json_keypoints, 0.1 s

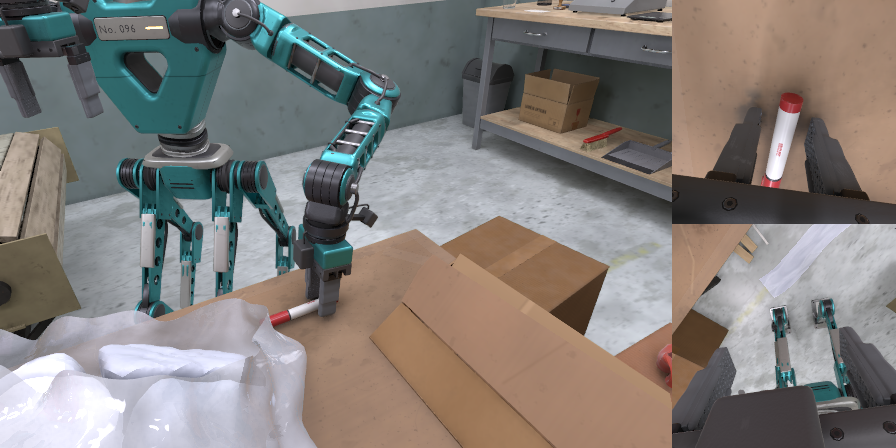R 407 50 331, 0 0 -100, 0 -100 0, 94. L 432 423 17, 8 -11 -99, 80 59 0, 40. Camera 965 553 498, -84 -15 -52, -15 99 -4
{"right": {"points": [406.7, 50.4, 450.6, 406.7, 107.5, 330.6, 406.7, -6.5, 330.5]}, "left": {"points": [422.3, 435.5, 136.0, 456.0, 440.4, 17.1, 407.9, 404.8, 17.1]}}

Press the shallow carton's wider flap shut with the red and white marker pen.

{"left": {"points": [422.4, 435.3, 135.8, 440.1, 428.4, 16.9, 424.0, 416.5, 16.8]}}
